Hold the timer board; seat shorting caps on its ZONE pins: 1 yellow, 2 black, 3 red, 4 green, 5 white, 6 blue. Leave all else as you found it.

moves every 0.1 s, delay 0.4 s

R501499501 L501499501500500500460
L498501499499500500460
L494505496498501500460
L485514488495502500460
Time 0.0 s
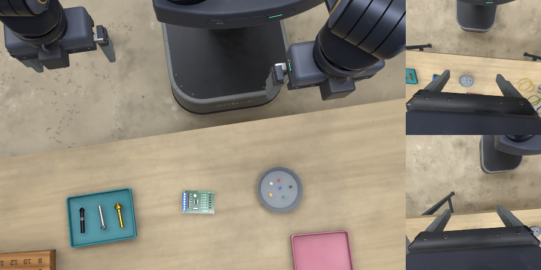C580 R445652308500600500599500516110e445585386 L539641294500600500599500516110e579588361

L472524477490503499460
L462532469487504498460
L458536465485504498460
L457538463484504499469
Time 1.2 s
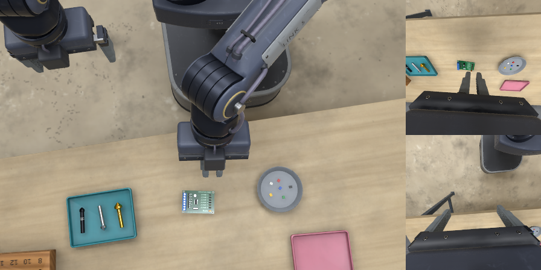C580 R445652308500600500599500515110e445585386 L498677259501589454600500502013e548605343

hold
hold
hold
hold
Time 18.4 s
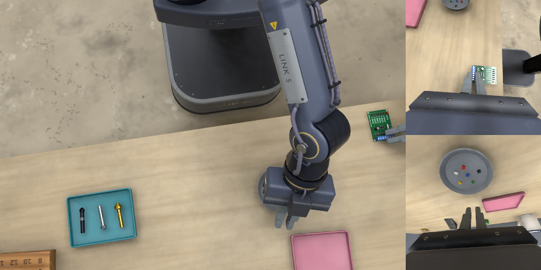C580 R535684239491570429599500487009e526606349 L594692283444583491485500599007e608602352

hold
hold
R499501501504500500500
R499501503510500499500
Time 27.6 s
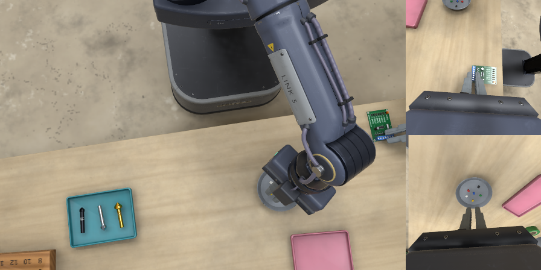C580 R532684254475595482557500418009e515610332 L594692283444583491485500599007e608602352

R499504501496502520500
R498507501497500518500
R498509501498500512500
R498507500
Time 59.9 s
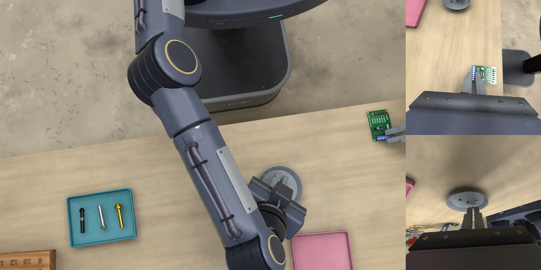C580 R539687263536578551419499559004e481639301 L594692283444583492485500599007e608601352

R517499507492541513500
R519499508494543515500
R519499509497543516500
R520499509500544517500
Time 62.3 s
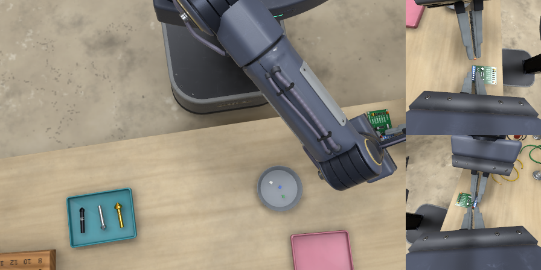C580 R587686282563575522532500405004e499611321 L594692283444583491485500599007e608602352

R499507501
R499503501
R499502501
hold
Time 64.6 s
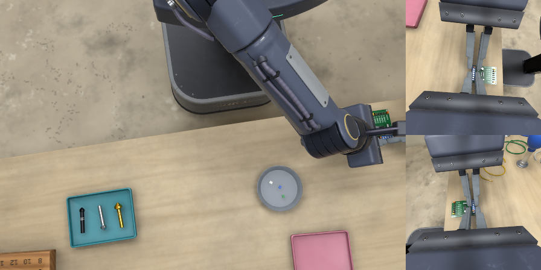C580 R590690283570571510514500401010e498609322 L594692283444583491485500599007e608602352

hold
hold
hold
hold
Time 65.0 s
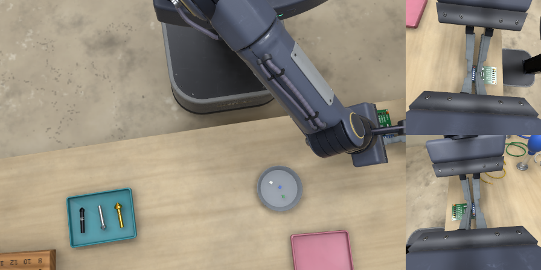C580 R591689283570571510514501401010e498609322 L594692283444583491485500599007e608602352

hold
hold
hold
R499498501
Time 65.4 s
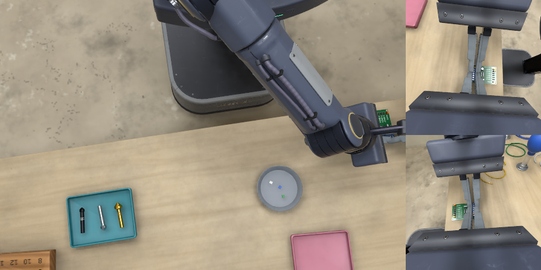C580 R591689283570571510514500401004e498609322 L594692283444583491485500599007e608602352

R499496503
R498496511
R497497519
R499499526
R501501528
R502500519
R501500510
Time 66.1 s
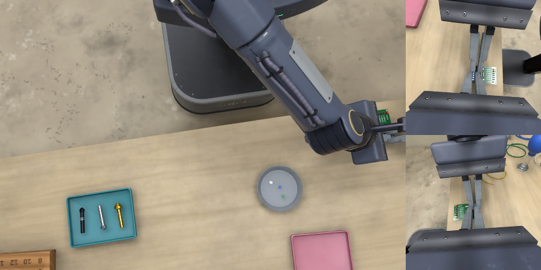C580 R591688287570571510514500401004e497607324 L594692283444583491485500599007e608602352

R500500504
R500501502
R499501501
R499502501
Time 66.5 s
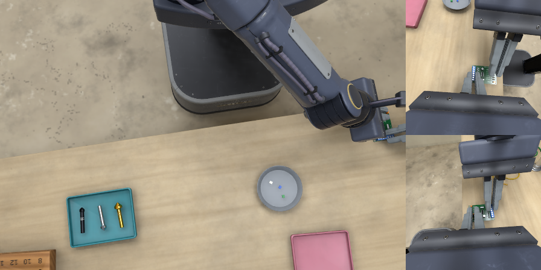C580 R591689295570571510514500401004e496604327 L594692283444583491485500599007e608602352

R499502501
R499502500
hold
R499501500
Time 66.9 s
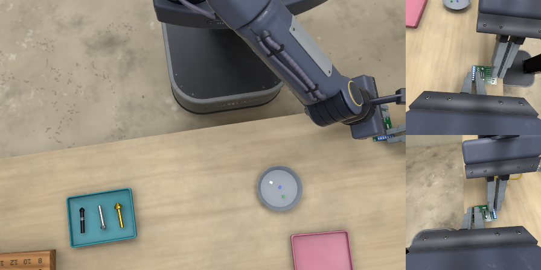C580 R592689296570571510514500401004e496604326 L594692283444583491485500599007e608602352

hold
hold
R499501501499500500504
R499502501
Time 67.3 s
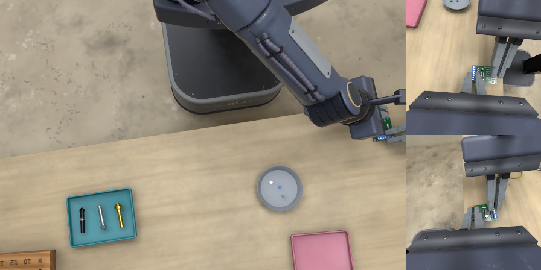C580 R592690296570571510514501401004e496605326 L594692283444583491485500599007e608602352

R499503501
hold
R499503501
hold
hold
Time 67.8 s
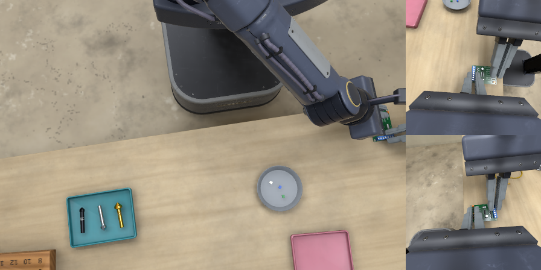C580 R592691296570570510514500401004e496605326 L594692283444583491485500599007e608602352

hold
hold
R499499501500500500500
hold
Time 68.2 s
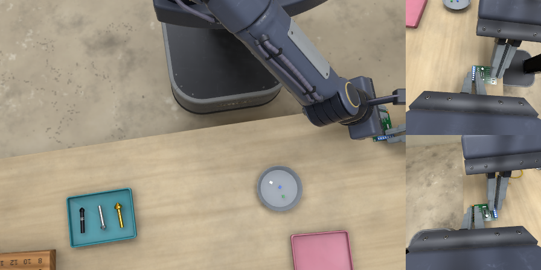C580 R592691296570570510514500401004e496605325 L594692283444583491485500599007e608602352

hold
hold
R499499501500500500510
R499499501500500500505
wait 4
R499498500
R499495500
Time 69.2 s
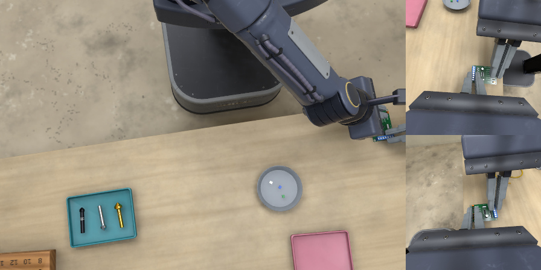C580 R592691296570571510514500401008e496605326 L594692283444583491485500599007e608602352

R498490500500498501500
R496484497500493503500
R490483493498485507500
R481490485494473514500
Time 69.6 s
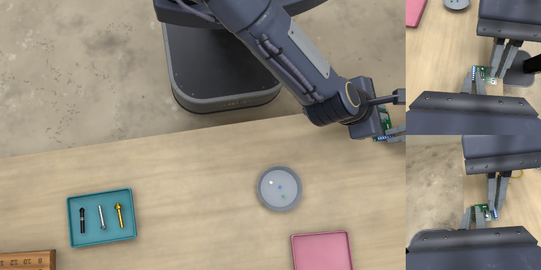C580 R591691296570571510514500401009e496604326 L594692283444583491485500599007e608602352

R472497478491464520500
R465501473486460523500
R463501471482459522500
R463500470478458519500
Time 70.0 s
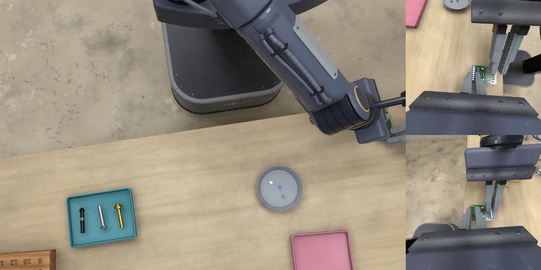C580 R589685293562576519531499405009e500605326 L594692283444583491485500599007e608602352

R463500470476459515500
R463500471474459511500
R463500470472461507500
R464499471472467504500
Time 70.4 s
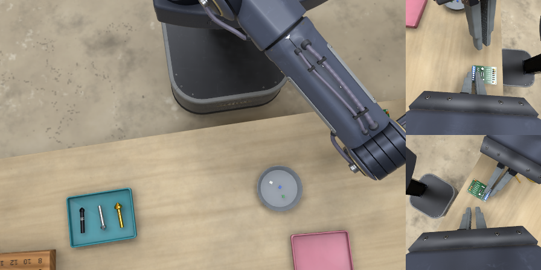C580 R574685281519595523580499440009e511614324 L594692283444583492485500599007e608602352

R463499470471475501500
R465499471471487499500
R466501473473495498500
R473505479479498497500
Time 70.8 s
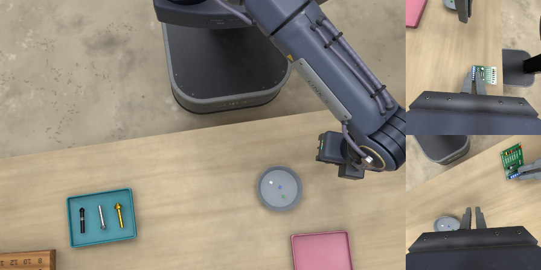C580 R558685267501599488600499495009e504604331 L594692283444583491485500599007e608602352

R482508486486499497500
R491508494493500499500
R496506499497501500500
hold
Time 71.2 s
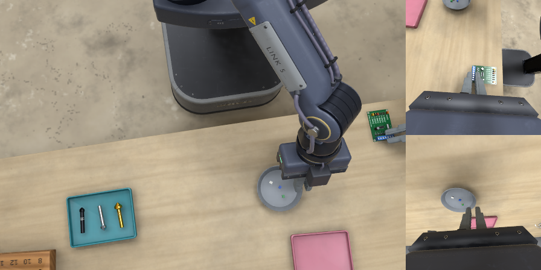C580 R543686254507586450599500514009e498595339 L594692283444583491485500599007e608602352

R499500501
hold
hold
R499500501
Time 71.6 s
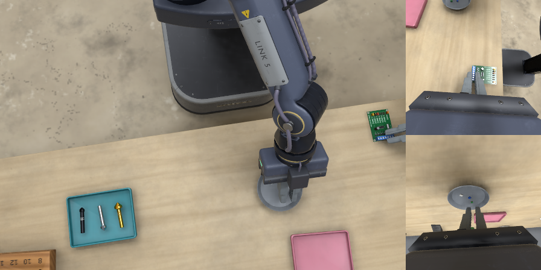C580 R540689252508581442599500513009e501596340 L594692283444583492485500599007e608602352

R499501500
R499504500
R499505500
R499506500
R499505500
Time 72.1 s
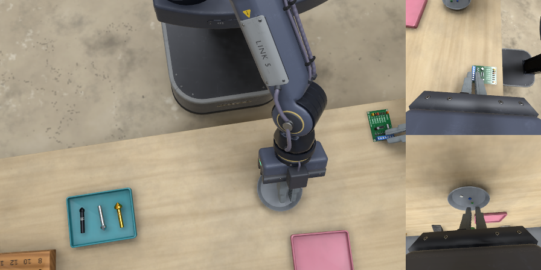C580 R540689252508581442599500513009e501596340 L594692283444583491485500599007e608602352

R499504501
R498502501
hold
hold
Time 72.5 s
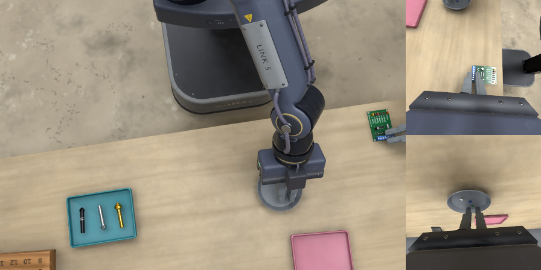C580 R540692251508581442599500513009e502597339 L594692283444583492485500599007e608602352

R499499501500500500491
hold
hold
hold
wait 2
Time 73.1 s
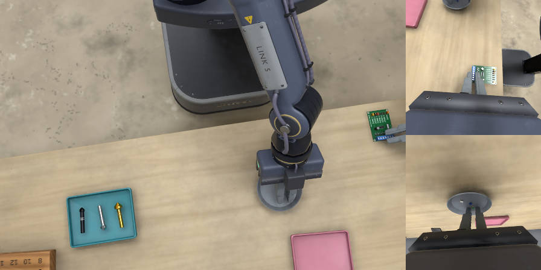C580 R539692251508581442599500513009e503597339 L594692283444583492485500599007e608602352

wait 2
R500494501
R500488501
R502483502502500500500
R506481505506500501500
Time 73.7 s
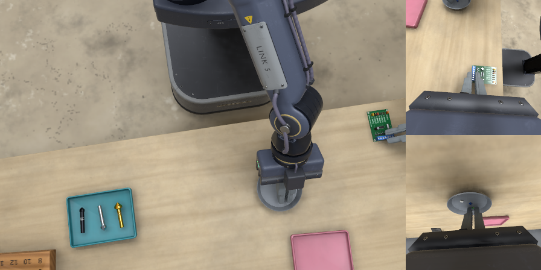C580 R539692251508581442599500513004e503597339 L594692283444583492485500599007e608602352

R515487510514500502500
R524495516521501502500
R531500520527505502500
R534500523530511502500
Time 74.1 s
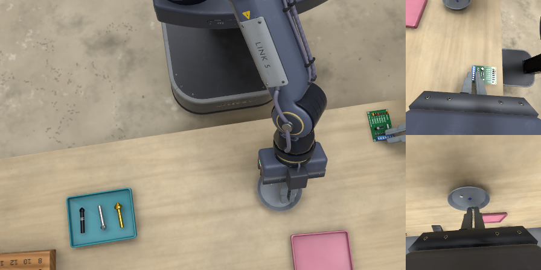C580 R540687252507582444599500513004e499595339 L594692283444583491485500599007e608602352

R533500524530523499500
R534500525530535496500
R533500524529541492500
R533501523528542488500
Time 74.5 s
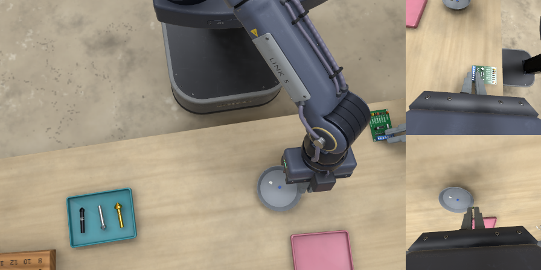C580 R552685259502597474600500508004e503605329 L594692283444583492485500599007e608602352

R533500523526543483500
R534500523523544480500
R532499521518542478500
R529500519514540477500
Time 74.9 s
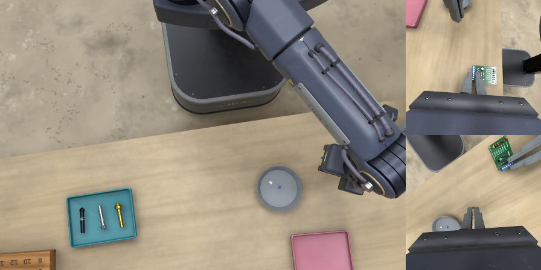C580 R569685270513597521586499449004e512621319 L594692283444583492485500599007e608602352

R521505515508534481500
R513512511504527487500
R506516506502517493500
R500515503500507497500
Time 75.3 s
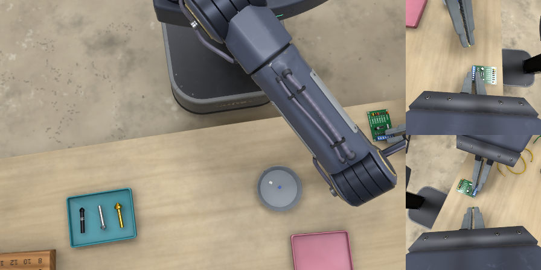C580 R582685279553580527546499411004e499613319 L594692283444583491485500599007e608602352

R498510501
R498505501
R499503501500500501500
R499502501
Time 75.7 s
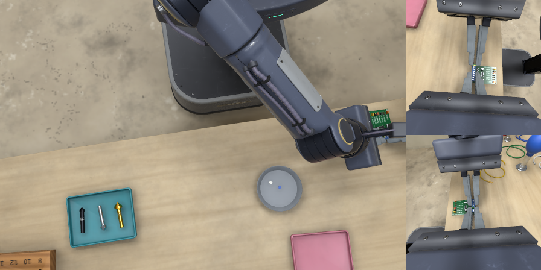C580 R588690282572568511514500401004e493610319 L594692283444583491485500599007e608602352

hold
hold
R499501501500500500509
R499500501500500500510
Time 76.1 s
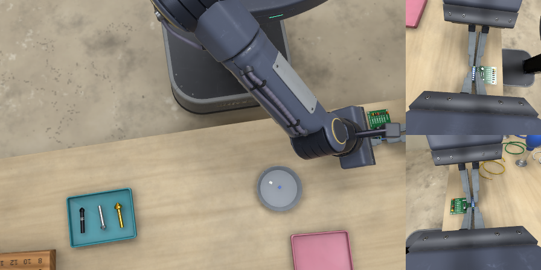C580 R588692282572568510514500401004e493611319 L594692283444583492485500599007e608602352

R499500501500500500506
hold
hold
hold
hold
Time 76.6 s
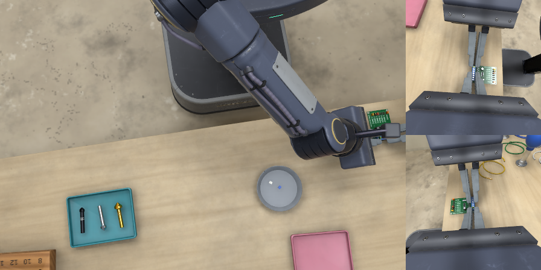C580 R588692282573568510514500401004e493611319 L594692283444583492485500599007e608602352

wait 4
R499498500
hold
hold
hold
R500498501500500501500
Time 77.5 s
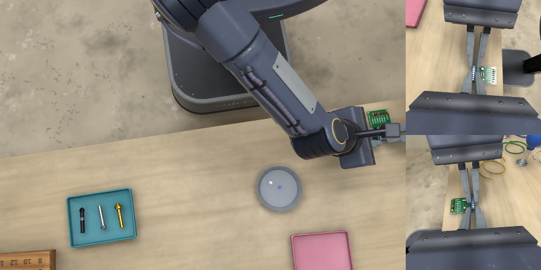C580 R588692283573568510514500401010e493611319 L594692283444583492485500599007e608602352

R502496501
R505493502500500502500
R506491502499500502500
R505494502
R503497501500500501500
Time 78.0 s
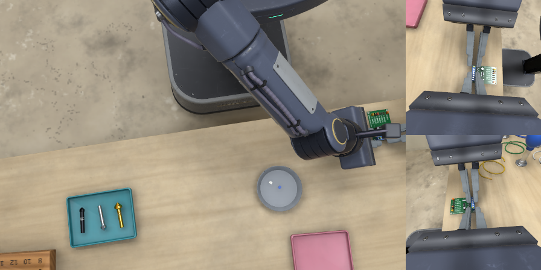C580 R588691282572569510514500401010e494611319 L594692283444583491485500599007e608602352

hold
hold
hold
R499499501500500500489
